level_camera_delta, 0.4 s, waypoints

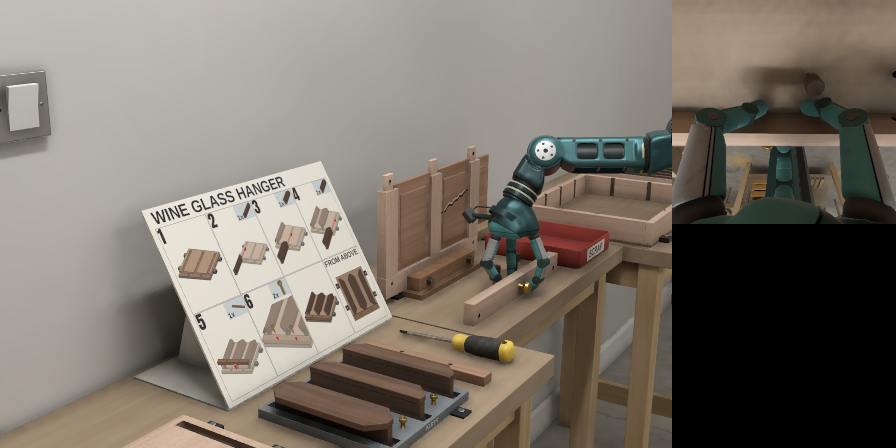R 329 553 1603, 4 100 -3, 91 -3 42, 47, tips 0 -31 152, 27 16 152, -28 16 152. Base. Camera 574, 0 26 96, 100 1 0

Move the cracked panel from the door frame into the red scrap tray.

R499496501499500501500t500500500i500500500m500500500 B500500499
